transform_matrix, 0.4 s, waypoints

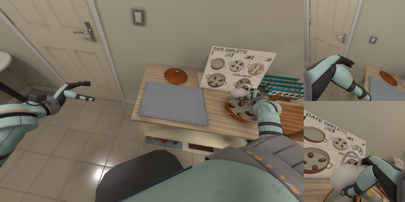R 303 -742 113, 59 -17 -79, 32 -85 42, 62, tips 12 2 105, 19 78 106, 4 76 106. L 452 106 286, 13 -88 -45, -99 -16 3, 81, tips 13 10 103, 18 -89 104, 3 -89 105. Base. Camera 116 -28 604, 54 -22 -81, -34 -94 3
right matrix: 0.742 0.321 0.589 0.303 0.500 -0.850 -0.167 -0.742 0.447 0.418 -0.791 0.113; gripper: 0.062; thumb: 0.012 0.002 0.105; index: 0.019 0.078 0.106; middle: 0.004 0.076 0.106
left matrix: 0.097 -0.987 0.129 0.452 -0.439 -0.159 -0.885 0.106 0.893 0.029 -0.448 0.286; gripper: 0.081; thumb: 0.013 0.010 0.103; index: 0.018 -0.089 0.104; middle: 0.003 -0.089 0.105
base: 0.000 0.000 0.000

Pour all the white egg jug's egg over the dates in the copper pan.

right matrix: 0.646 0.240 0.725 0.298 0.490 -0.859 -0.152 -0.742 0.586 0.453 -0.672 0.109; gripper: 0.047; thumb: 0.014 0.031 0.102; index: 0.020 0.071 0.107; middle: 0.005 0.056 0.102
left matrix: 0.096 -0.987 0.129 0.451 -0.437 -0.159 -0.885 0.107 0.894 0.028 -0.447 0.286
